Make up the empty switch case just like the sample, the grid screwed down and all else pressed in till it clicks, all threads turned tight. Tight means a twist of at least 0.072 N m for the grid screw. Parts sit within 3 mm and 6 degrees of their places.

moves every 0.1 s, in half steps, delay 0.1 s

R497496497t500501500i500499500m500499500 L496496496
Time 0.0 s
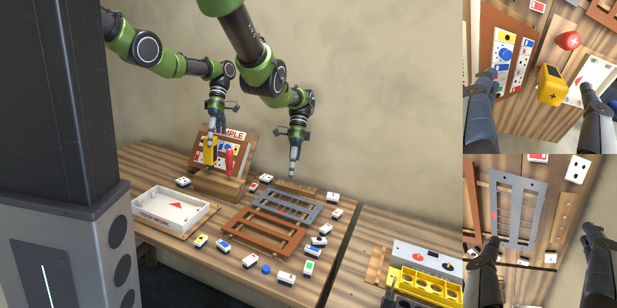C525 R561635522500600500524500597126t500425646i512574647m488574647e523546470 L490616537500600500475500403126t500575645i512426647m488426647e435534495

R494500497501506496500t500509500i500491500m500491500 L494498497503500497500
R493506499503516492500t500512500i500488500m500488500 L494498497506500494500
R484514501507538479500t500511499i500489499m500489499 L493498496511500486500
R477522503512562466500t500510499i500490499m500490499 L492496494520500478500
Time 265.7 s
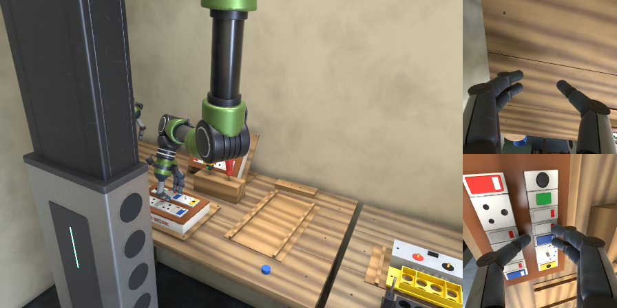C525 R455653494511597520548477585032t500477644i512526646m488526646e498573425 L397640593500600500591500459054t500536646i512466647m488465647e396564518

R508502498t500487504
R511482497501502498500t500486503
R535466484494516503500t500487503
R575454463484538511500t500489502
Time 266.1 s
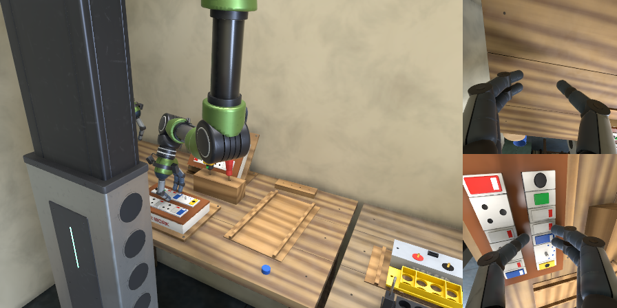C525 R456652495511597520548477585036t500473647i512526646m488526646e499573425 L397640593500600500591500459054t500536646i512466647m488465647e396564518

R612454443474558520500t500501499 L500496496
R636462427468572523500t500508498
R645476419468578523500t500508497
R648490415467582520500t500506498
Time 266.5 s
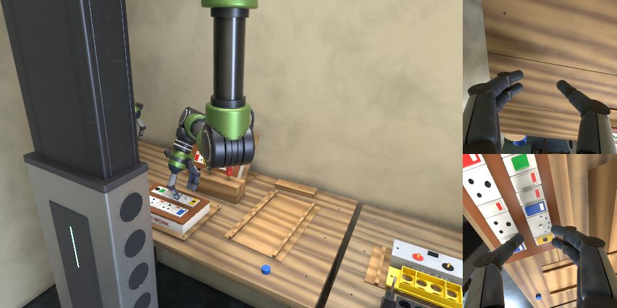C525 R470645488506600507569491572042t500467647i512526646m488526646e502573415 L396640593500600500591500459054t500536646i512466647m488465647e396564518

R646504414468586516500
R641516414467588513500t500501500
R634522414468594511500
R626524416469600510500
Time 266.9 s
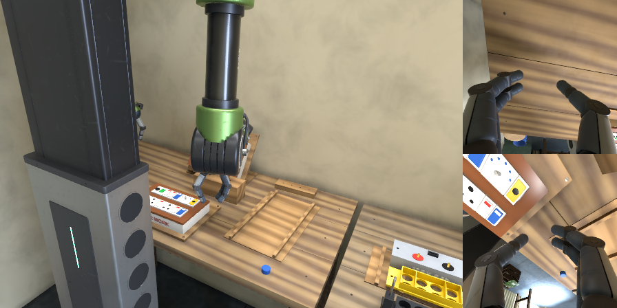C525 R493645475494599488593509535036t500473645i512526646m488526646e495571405 L397640593500600500591500459054t500536646i512466647m488465647e396564518

R616520417469606510500
R607514421470610512500
R600510422473614514500
R593508420478616513500
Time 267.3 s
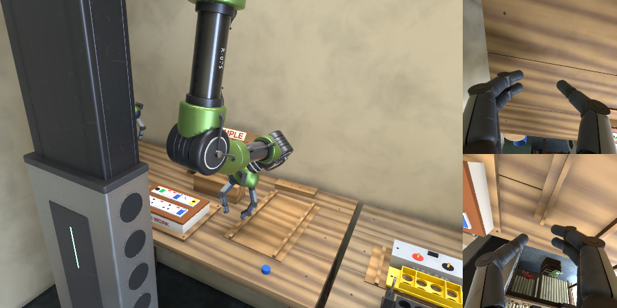C525 R511648462478595480596517478036t500473646i512526646m488526646e486571408 L396640593500600500591500459054t500536646i512466647m488465647e395564518

R583508414485612510500
R574510406492608502500
R562518395499594486500
R546528383504578465500
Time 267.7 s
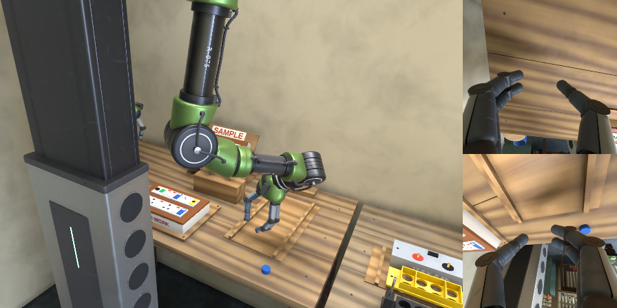C525 R524649450461592490564519426036t500473646i512526646m488526646e480571418 L397640593500600500591500459054t500536646i512466647m488465647e396564518

R527538379504552446500
R508544388497522433500
R496542412492502439500
R493534445490494457500
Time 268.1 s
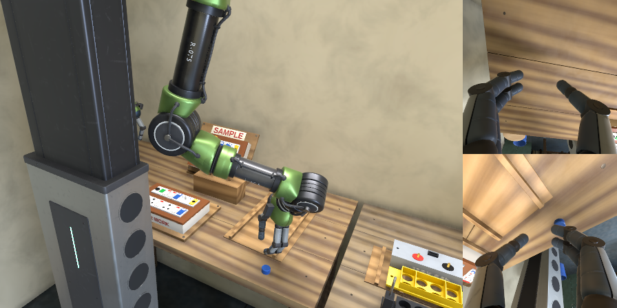C525 R531654433481598504538511408036t500473646i512526646m488526646e470569429 L397640593500600500591500459054t500536646i512466647m488465647e396564518

R497522470493494477500
hold
R501506494
hold
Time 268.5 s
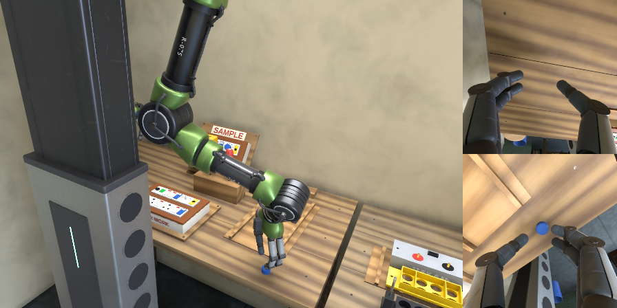C525 R530659426499600500541500409036t500473646i512526646m488526646e465566436 L396640593500600500591500459054t500536646i512466647m488465647e396564518

hold
R499500497
hold
hold
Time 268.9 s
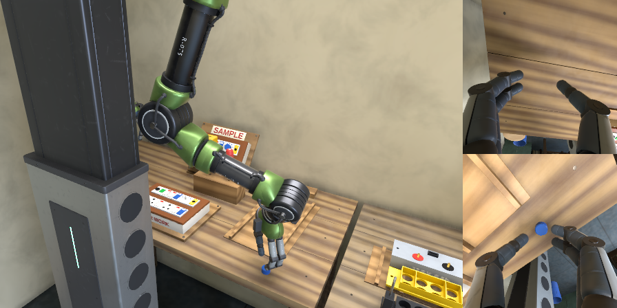C525 R530659426500600500542500409036t500473646i512526646m488526646e465566436 L397640593500600500591500459054t500536646i512466647m488465647e396564518

R501510498
R501520498
R499534497
R499542497t500504500i500496500m500496500
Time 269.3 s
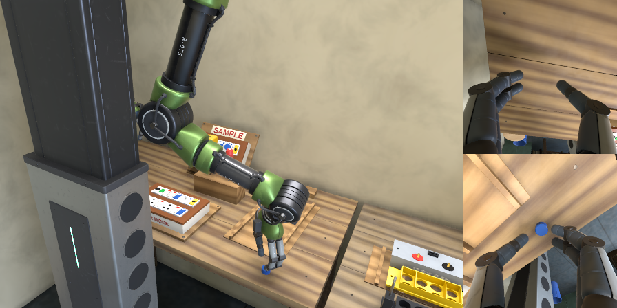C525 R530660426500600500542500409036t500473646i512526646m488526646e465566436 L396640593500600500591500459054t500536646i512466647m488465647e396564518

R500538496t500512500i500489500m500488500
R501528498t500504500i500498500m500498500
Rt500505498i500497499m500497499
Rt500504500i500497500m500497500
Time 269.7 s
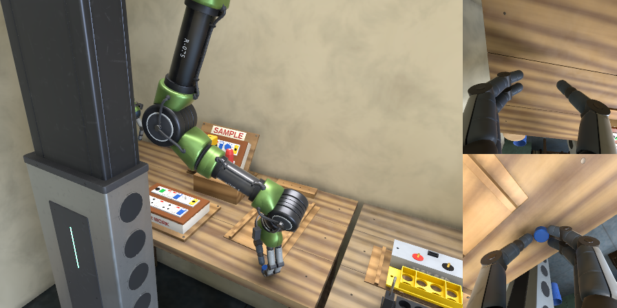C525 R530666426500600500542500409022t500480646i512519647m488519647e468567435 L396640593500600500591500459054t500536646i512466647m488465647e396564518

hold
Rt500503501i500496501m500496501
Rt500501500i500499500m500499500
Rt500504498i500497499m500497499
Rt500508496i500494497m500495497
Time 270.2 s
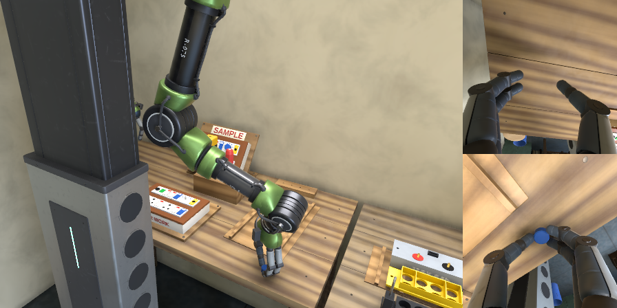C525 R530667426500600500542500409018t500483646i512518647m488517647e468567435 L396640593500600500591500459054t500536646i512466647m488465647e396564518

hold
Rt500508497i500493498m500494498
Ri500492498
hold
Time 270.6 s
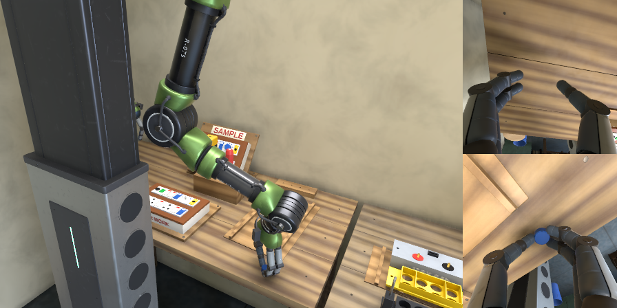C525 R530667426500600500542500409016t500484644i512518646m488517646e468567435 L397640593500600500591500459054t500536646i512466647m488465647e396564518

R500496496
R500482496
R499460497
R505440515505502512500
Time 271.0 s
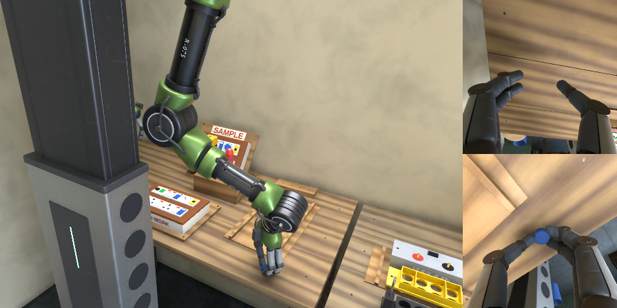C525 R530666426500600500542500409016t500484644i512518647m488517646e468567435 L396640593500600500591500459054t500536646i512466647m488465647e396564518

R514426548509504536500
R513426580507496555500
R502434608502478564500
R480450616496456558500
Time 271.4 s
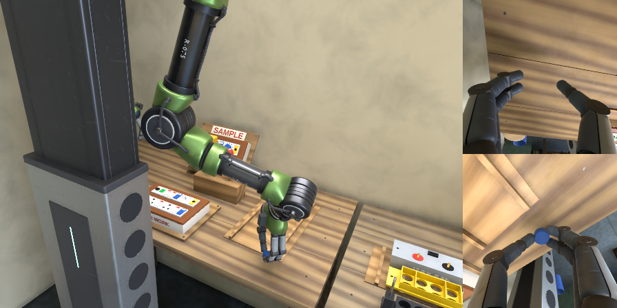C525 R531656432487599503540508409016t500484644i512518647m488517646e469568430 L396640593500600500591500459054t500536646i512466647m488465647e396564518

R455466615493436543500
R433478607495422525500
R415488596499414509500
R401492590505414496500
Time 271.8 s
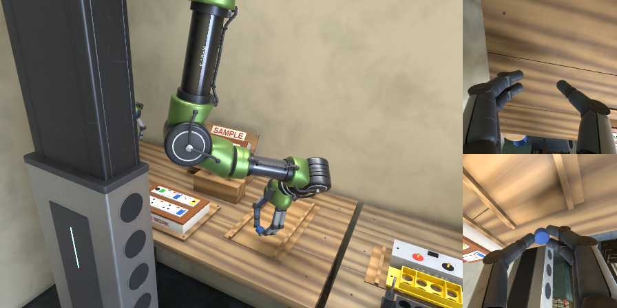C525 R526649449463592491561517423016t500484644i512518647m488517646e480571418 L397640593500600500591500459054t500536646i512466647m488465647e396564518

R388492587513418489500
R378486586520428486500
R369478588525438485500
R362474588530448485500
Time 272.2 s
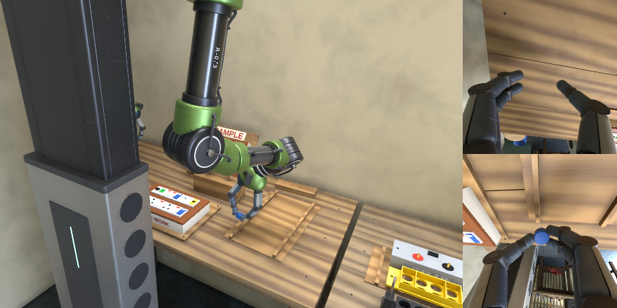C525 R510648463474594479589515458016t500484644i512518647m488517646e484571408 L396640593500600500591500459054t500536646i512466647m488465647e396564518

R358472588530456485500
R355478589530462485500
R354486590527468481500
R361500583525472482500
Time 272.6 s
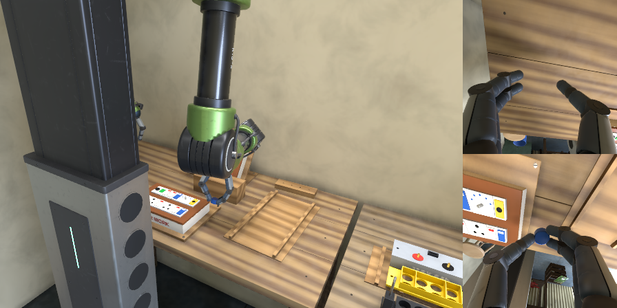C525 R490644478488598487598510485016t500484644i512518647m488517646e494570401 L397640593500600500591500459054t500536646i512466647m488465647e396564518

R378514570521478484500
R406524549517484491500
R442526528512490495500
R472520512
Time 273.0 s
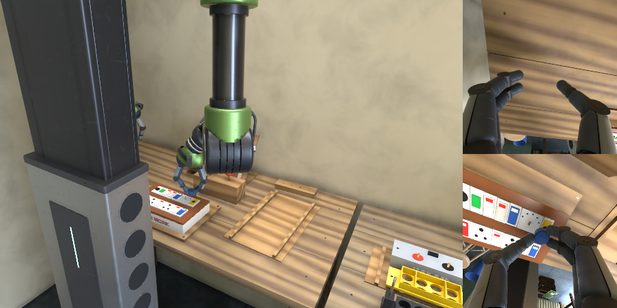C525 R470645490499600497600501499016t500484644i512518647m488517646e502572408 L397640593500600500591500459054t500536646i512466647m488465647e396564518

hold
hold
hold
hold
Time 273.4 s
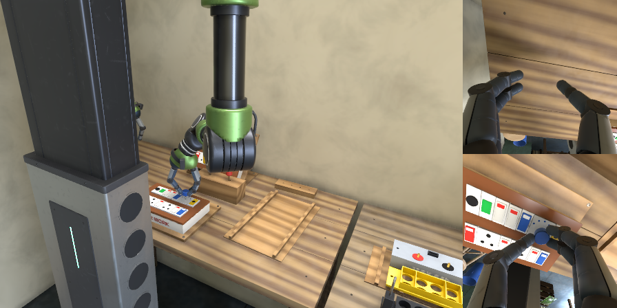C525 R467648492500600500600500501016t500484644i512518647m488517646e502572410 L396640593500600500591500459054t500536646i512466647m488465647e396564518

Rt500506498i500491497
hold
R499500497
hold
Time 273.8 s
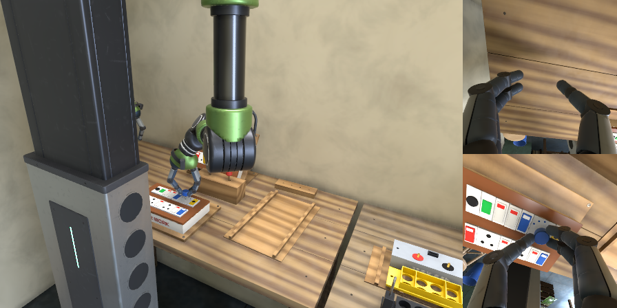C525 R467648492500600500600500501016t500484645i512518647m488516646e502572410 L396640593500600500591500459054t500536646i512466647m488465647e396564518

hold
R501502498
R501504498
R500508500
R499510497
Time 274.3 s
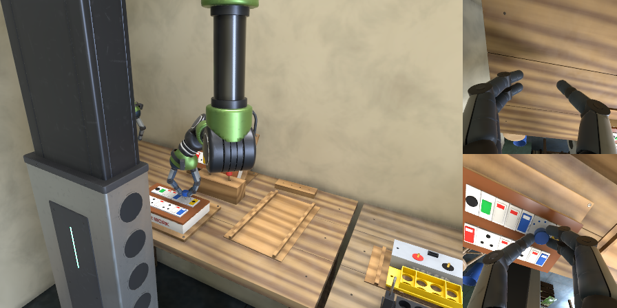C525 R466648492500600500600500501016t500484645i512518647m488516646e502572410 L396640593500600500591500459054t500536646i512466647m488465647e396564518

R499514497
R499516497
R501514498
R501510498
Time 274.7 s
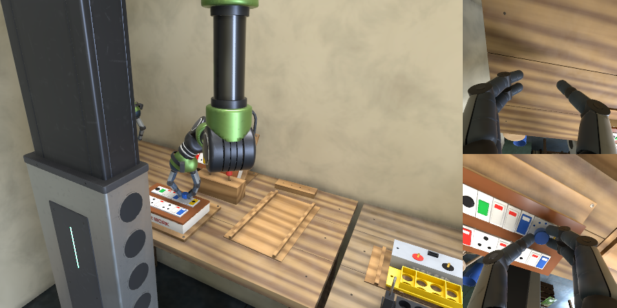C525 R466651492500600500600500501016t500484645i512518647m488516646e502572410 L396640593500600500591500459054t500536646i512466647m488465647e396564518

R501506498
hold
hold
hold
Rt500505499i500494498m500496499
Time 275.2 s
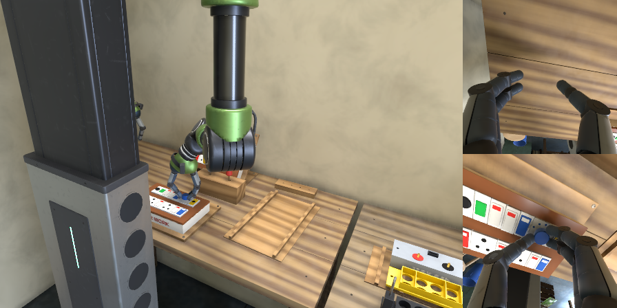C525 R466652492500600500600500501016t500484645i512518647m488516646e502572411 L396640593500600500591500459054t500536646i512466647m488465647e396564518

R501496498t500502500i500498500m500499500
Rt500499500i500501500m500501500
R501492498t500498500i500502500m500502500
R499484497t500497500i500503500m500503500
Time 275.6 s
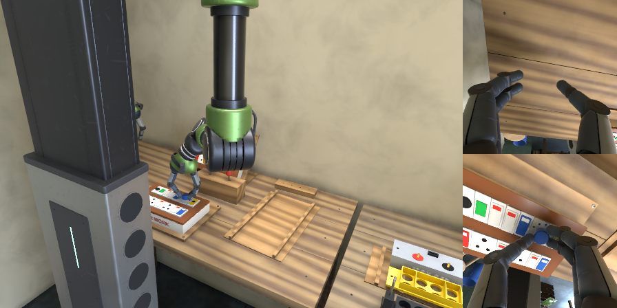C525 R466651492500600500600500501018t500483645i512518647m488517646e502572411 L396640593500600500591500459054t500536646i512466647m488465647e396564518

R501474498t500496500i500504500m500504500
R506472497t500494500i500505500m500506500
R515476497t500495500m500505500
R530486497t500496500
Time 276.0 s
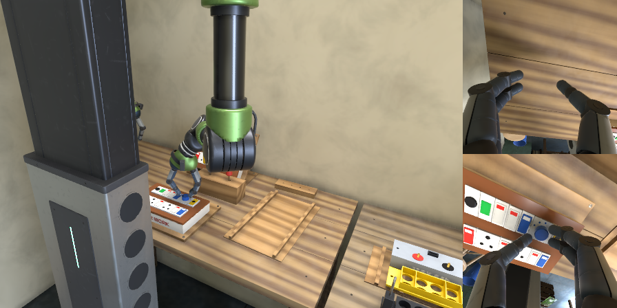C525 R466648492500600500600500501027t500478645i512523647m488521646e502572410 L396640593500600500591500459054t500536646i512466647m488465647e396564518

R539492497
R536500498m500501500
R527504497
R515510497
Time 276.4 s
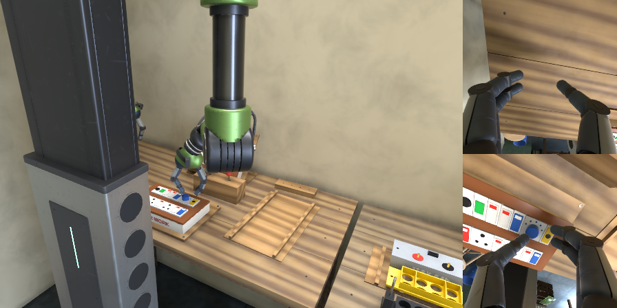C525 R471647492500600500600500501033t500474645i512525647m488525647e501572409 L396640593500600500591500459054t500536646i512466647m488465647e396564518

R508516498
R504520498
R501520498
R501516498
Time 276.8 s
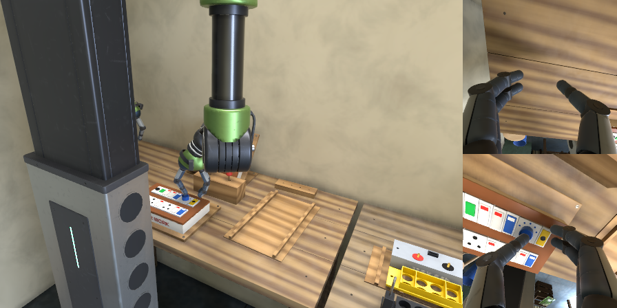C525 R473649492500600500600500501033t500474645i512525647m488525647e501572409 L396640593500600500591500459054t500536646i512466647m488465647e396564518

Rt500499501
R502514497499500497500
hold
Rt500498502
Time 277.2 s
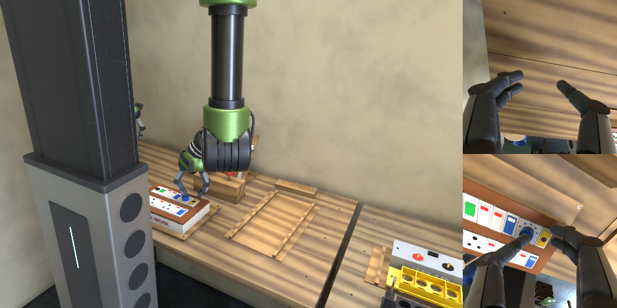C525 R473649492499600500600501502032t500475644i512525647m488525647e501572409 L396640593500600500591500459054t500536646i512466647m488465647e396564518

Rt500497502
hold
Rt500496502
R504510498
R504508498
R502496497t500486502i500509500m500508500
R503480495t500475501i500517500m500517500
R517458487t500468500i500519500m500519500
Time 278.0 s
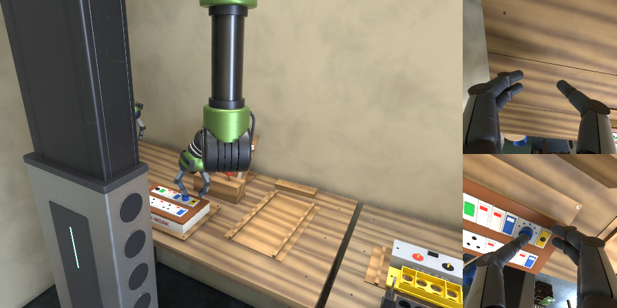C525 R473649492499600500600501502042t500470646i512529647m488529647e501572409 L397640593500600500591500459054t500536646i512466647m488465647e396564518

R544434473500498500500t500481499
R572416457t500498499
R593410445t500506500
R594414444t500507500
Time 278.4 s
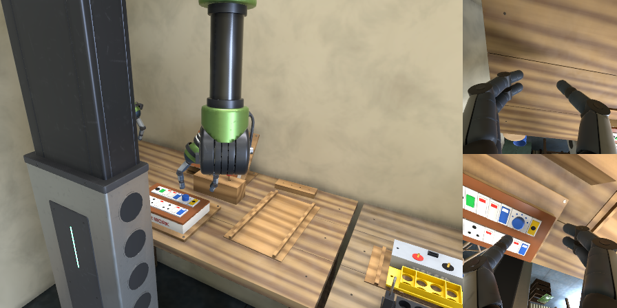C525 R480639488499600500600501502080t500448646i512545647m488545647e500571404 L396640593500600500591500459054t500536646i512466647m488465647e396564518

R586424449499502497500
R566442460
R544460473
R525478485499502497500
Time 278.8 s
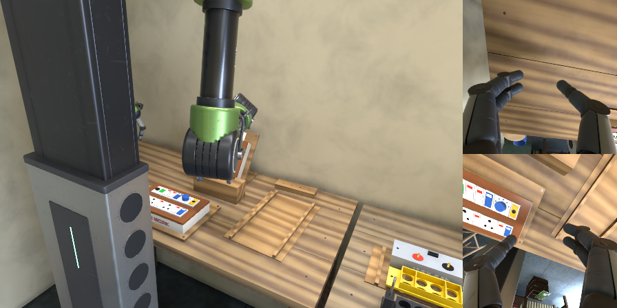C525 R493628481499600500600501502075t500453646i512545647m488545647e494569397 L397640593500600500591500459054t500536646i512466647m488465647e396564518

R512490491
hold
hold
hold
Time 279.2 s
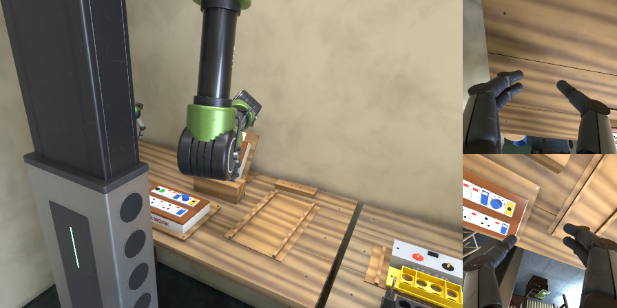C525 R495626480500600500600500501075t500453646i512545647m488545647e493569396 L396640593500600500591500459054t500536646i512466647m488465647e396564518

hold
hold
hold
hold
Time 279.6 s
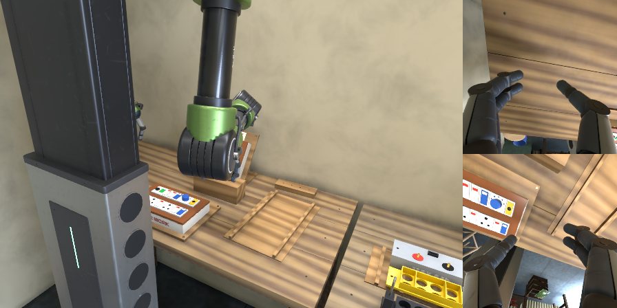C525 R495626480500600500600500501075t500453646i512545647m488545647e493569396 L397640593500600500591500459054t500536646i512466647m488465647e396564518

hold
hold
hold
hold
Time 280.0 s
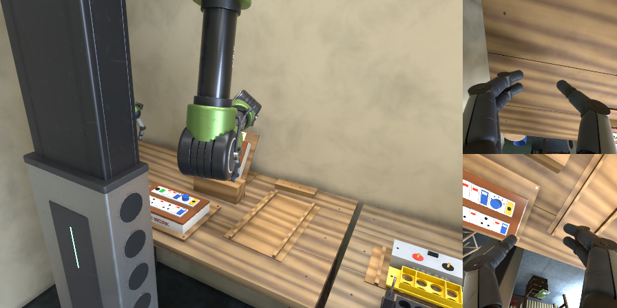C525 R495626480500600500600500501075t500453646i512545647m488545647e493569396 L396640593500600500591500459054t500536646i512466647m488465647e396564518

done
